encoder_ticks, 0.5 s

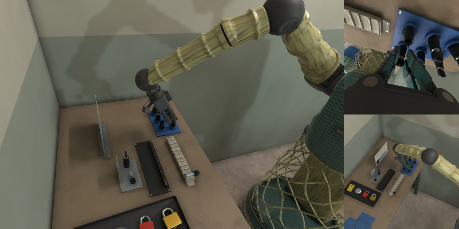R joints 124 -3 -28 82 18 -78 155, 734 -416 77, -48 6 -87, -10 -100 -2, 19. Torso joints 542. Base. Camera 1097 240 676, -39 -69 -61, -90 43 9
3464,2015,1727,2981,2254,1166,3816,19,542,0,0,2048

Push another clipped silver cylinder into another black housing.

3451,2018,1729,2976,2258,1173,3816,0,541,0,0,2048
